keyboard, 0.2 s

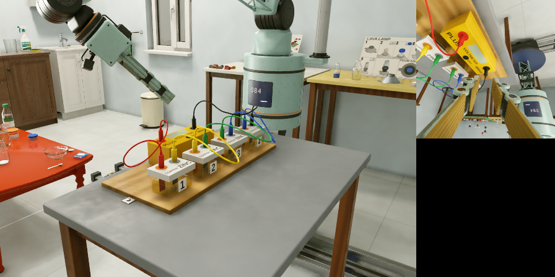R -126 199 972, 65 70 29, -40 0 92, 30. Camera 388, 0 32 95, 100 0 0

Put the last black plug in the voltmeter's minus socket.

> a12 r31 s4
